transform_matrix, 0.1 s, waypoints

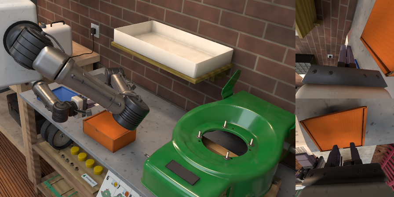R 411 -86 169, 1 0 -100, 25 -97 0, 30. L 362 49 145, 97 24 -11, -10 -2 -99, 0. Base. Camera -203 -1199 960, 51 71 -49, 83 -55 8
right matrix: 0.967 0.254 0.007 0.411 0.254 -0.967 -0.003 -0.086 0.006 0.005 -1.000 0.169; gripper: 0.030
left matrix: 0.238 -0.102 0.966 0.362 -0.971 -0.024 0.237 0.049 -0.001 -0.994 -0.105 0.145; gripper: 0.000
base: 0.000 0.000 0.000

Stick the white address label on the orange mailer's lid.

right matrix: 0.966 0.259 0.013 0.411 0.259 -0.966 0.008 -0.086 0.015 -0.004 -1.000 0.168
left matrix: 0.171 -0.108 0.979 0.353 -0.985 -0.029 0.169 -0.040 0.010 -0.994 -0.111 0.139
base: 0.000 0.000 -0.001
